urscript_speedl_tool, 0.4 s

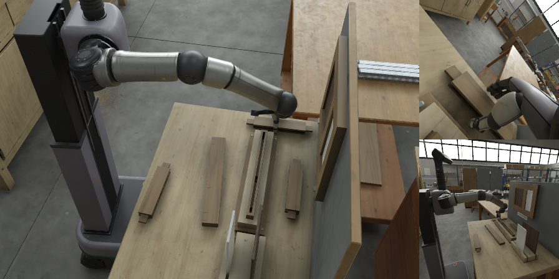R 214 1046 1023, 0 100 0, 17 0 99, 63, tips 13 2 104, 18 77 105, 3 78 105, -10 78 102. Base. Camera 1969, 0 74 67, 100 1 0

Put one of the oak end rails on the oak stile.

speedl(in_tool([0.001, 0.000, 0.005, 0.00, 0.00, 0.00]), a=5)
rq_move(101)
set_thumb([0.000, 0.014, 0.000])
set_index([0.000, -0.012, 0.000])
set_middle([0.000, -0.015, 0.000])
set_ring([0.000, -0.015, 0.000])
set_base([0.000, 0.000, 0.000])
